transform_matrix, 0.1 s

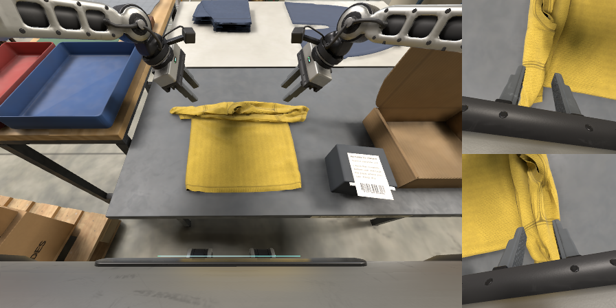R 549 -165 114, 16 42 -89, 98 0 17, 40. L 549 109 114, 16 -42 -89, -98 0 -17, 40. Base. Head 0 58. Camera 109 0 469, 53 0 -85, 0 -100 0
right matrix: -0.073 0.985 0.157 0.549 0.907 0.000 0.421 -0.165 0.415 0.173 -0.893 0.114; gripper: 0.040
left matrix: -0.072 -0.985 0.159 0.549 -0.906 -0.002 -0.423 0.109 0.417 -0.175 -0.892 0.114; gripper: 0.040
base: 0.000 0.000 0.000
head: -0.001 1.013

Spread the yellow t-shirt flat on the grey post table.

right matrix: -0.065 0.988 0.137 0.552 0.921 0.006 0.390 -0.162 0.384 0.152 -0.911 0.105; gripper: 0.036
left matrix: -0.060 -0.989 0.132 0.549 -0.922 0.004 -0.388 0.106 0.383 -0.144 -0.912 0.105; gripper: 0.036
head: -0.001 1.010
